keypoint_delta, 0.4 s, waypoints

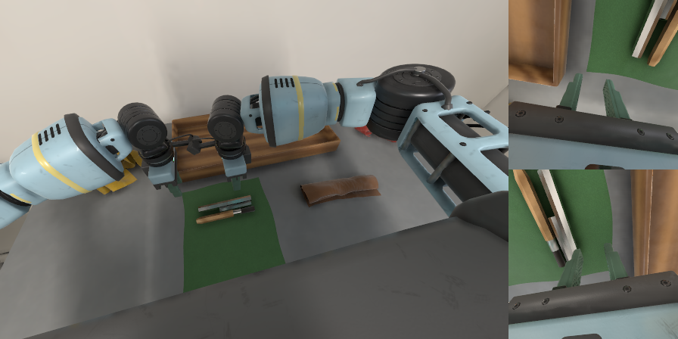R -54 444 313, 0 100 -1, -26 1 97, 34. L -214 446 294, 0 100 -1, 25 -1 -97, 34. Base. Head -14 52. Camera 500, 0 78 62, 100 0 0

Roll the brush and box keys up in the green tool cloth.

R525522539503498490503502490 L541519519502498492502502492 B500500500
